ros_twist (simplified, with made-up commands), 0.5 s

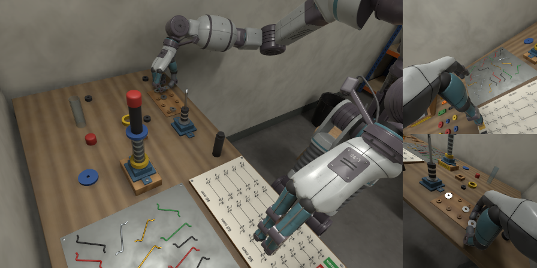R 437 -588 8, -3 24 -97, 96 27 4, 9, tips 24 36 133, 27 77 136, 8 55 92. L 584 143 256, 0 0 -100, -100 0 0, 119, tips 21 13 152, 30 -130 154, 6 -130 154. Base. Camera 874 216 644, -46 -56 -69, -83 55 11

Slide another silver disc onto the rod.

right_twist: {linear: {x: 0.000, y: 0.000, z: 0.005}, angular: {x: 0.00, y: 0.00, z: 0.00}}
right_gripper: {position: 0.000}
right_thumb: {thumb_x: 0.002, thumb_y: 0.019, thumb_z: -0.008}
right_index: {index_x: 0.004, index_y: -0.016, index_z: -0.010}
right_middle: {middle_x: 0.000, middle_y: -0.002, middle_z: -0.008}
left_twist: {linear: {x: 0.000, y: 0.000, z: 0.000}, angular: {x: 0.00, y: 0.00, z: 0.00}}
left_gripper: {position: 0.119}
left_thumb: {thumb_x: 0.000, thumb_y: 0.000, thumb_z: 0.000}
left_index: {index_x: 0.000, index_y: 0.000, index_z: 0.000}
left_middle: {middle_x: 0.000, middle_y: 0.000, middle_z: 0.000}
cmd_vel: {linear: {x: 0.000, y: 0.000}, angular: {z: 0.000}}
